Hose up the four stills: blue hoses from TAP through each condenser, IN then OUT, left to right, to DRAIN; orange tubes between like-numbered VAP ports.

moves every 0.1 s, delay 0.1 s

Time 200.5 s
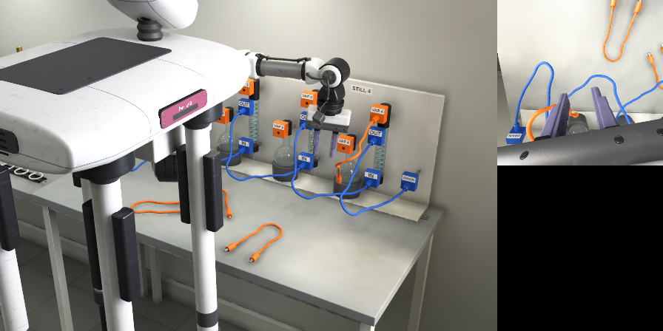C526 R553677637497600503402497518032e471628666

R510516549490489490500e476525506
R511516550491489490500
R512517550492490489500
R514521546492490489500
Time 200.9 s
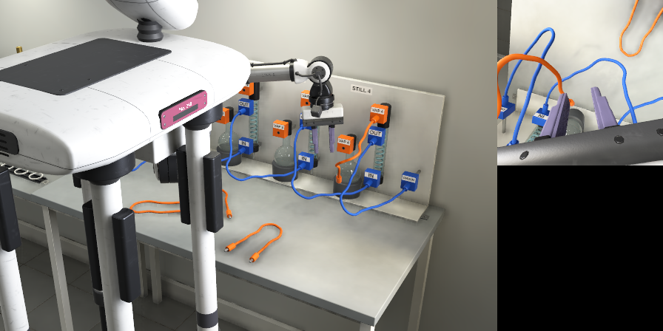C526 R556683657513599488401513501032e461641670

R516528534492489488500
R517534520493489488500
R516533506495491490500e492529499
R512525498496494493500e496518499
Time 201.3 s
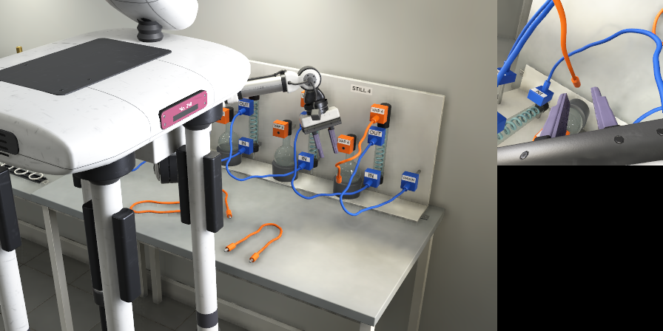C526 R563695673532593480406529483032e457656670

R506513497
R501504499500499499500
hold
hold
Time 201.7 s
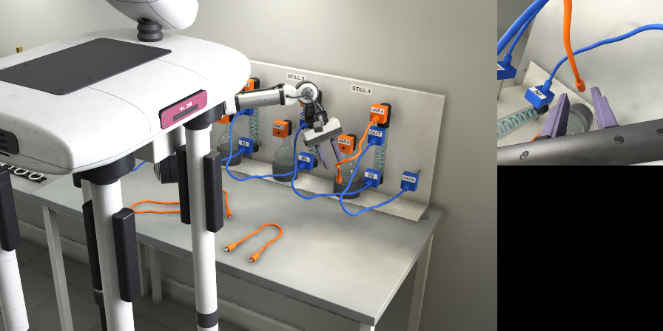C526 R566702673539590479409534476032e455661670

R504507498501501501500
R507516496502502502500
R509520495503502502500
R508520495
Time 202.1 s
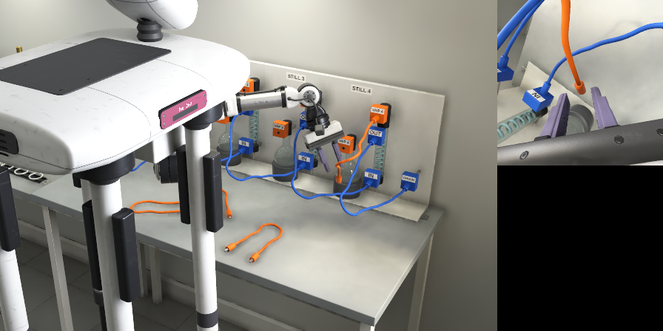C526 R567705672537591480408533478032e457662670

R506516496
R504511498
R502505499
R501502499
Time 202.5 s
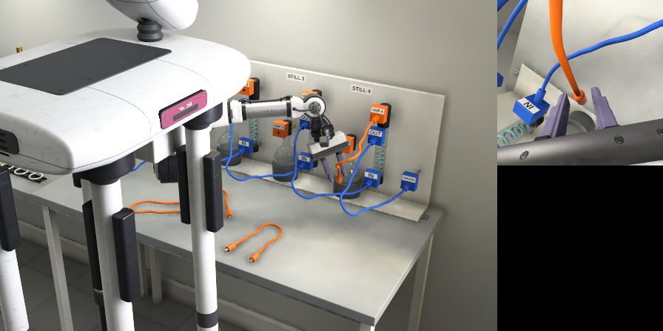C526 R570712670536591481408532479032e460665670

hold
R500500500500500500468
hold
hold
hold
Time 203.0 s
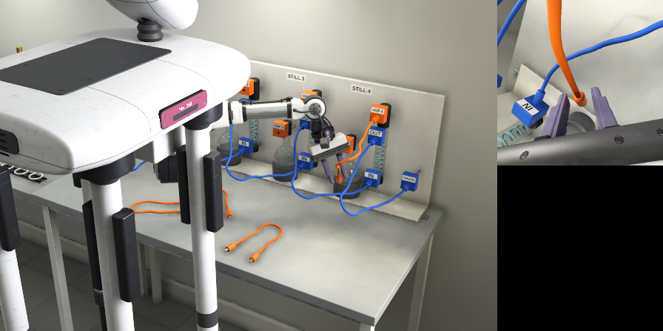C526 R570713670536591481408532479032e460666670

hold
hold
hold
hold
R499497500504503502500
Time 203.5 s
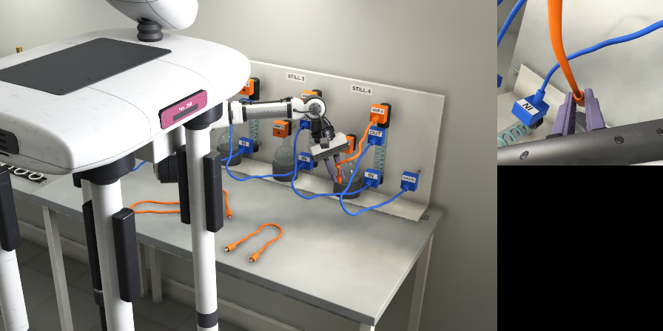C526 R570713670536591481408532479014e460666670

R498494500509506505500
R498492499513508506500e510475502
R497491499515509506500
R497490499515509505500
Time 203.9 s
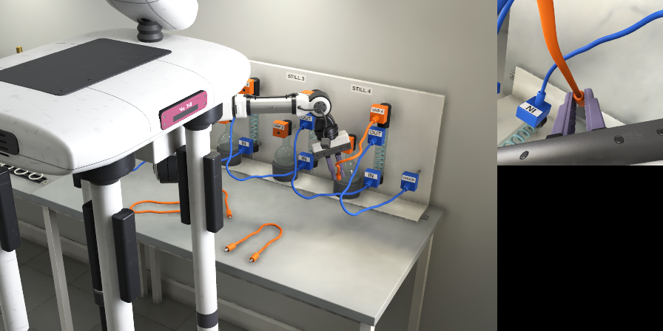C526 R570710670528596492404528492014e463659670

R497489500516509505500
R497490500516510505500
R497490499516510504500
R497490500516510503500
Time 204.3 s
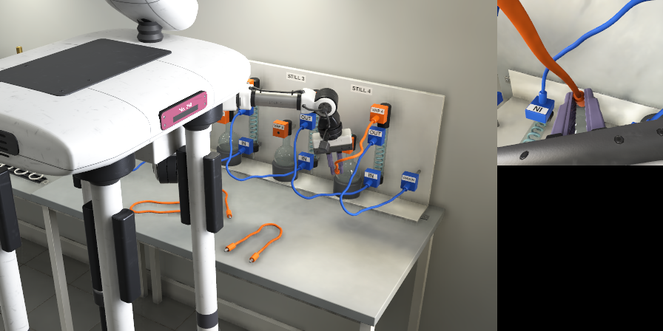C526 R568706670521597511403520512014e466650670

R497490500517510502500e501478498
R498490501517509501500
R499490502517509500500
R499491503516510499500
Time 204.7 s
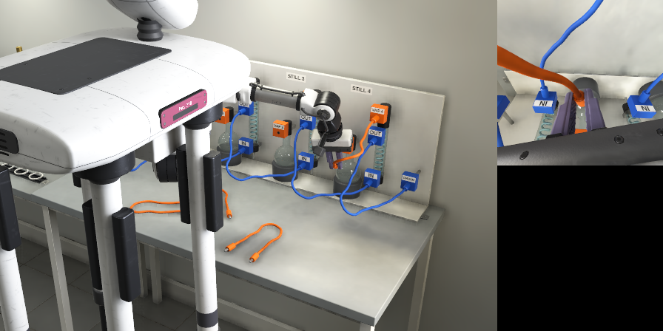C526 R567701670522592533405512530014e467641670

R500491505516510499500
R502490508516510498500
R505492511516509498500e498489498
R508495516513507498500e498492499
